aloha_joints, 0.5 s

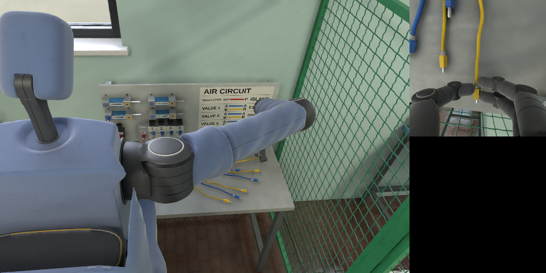R joints 77 59 -114 65 -55 -1 94, 741 -759 33, 1 -14 -99, 99 11 0, 6, tips 0 -17 158, 15 9 160, -15 14 160. Torso joints 914. Base. Camera -428 -253 1289, 73 -11 -68, -11 -99 5
[1.345, 1.029, -1.993, 1.142, -0.967, -0.011, 1.645, 0.04, 0.000, -0.017, 0.158, 0.015, 0.009, 0.160, -0.015, 0.014, 0.160, 0.914, 0.000, 0.000, 0.000]

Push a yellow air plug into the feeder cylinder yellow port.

[1.478, 1.098, -1.978, 1.279, -1.103, -0.044, 1.650, 0.00, 0.000, -0.010, 0.156, 0.015, 0.003, 0.158, -0.015, 0.009, 0.158, 0.914, 0.000, 0.000, 0.000]
